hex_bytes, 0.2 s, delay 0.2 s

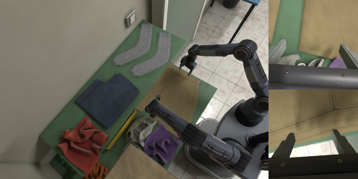R 280 1242 681, -14 98 -14, -70 0 71, 76. L 30 1242 338, 3 100 6, 90 0 -43, 110. Base. Camera 2070, -9 91 40, 100 10 0

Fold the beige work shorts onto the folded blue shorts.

7F88DA84B8187E876E4F28027258457F97BD8A9000800800800
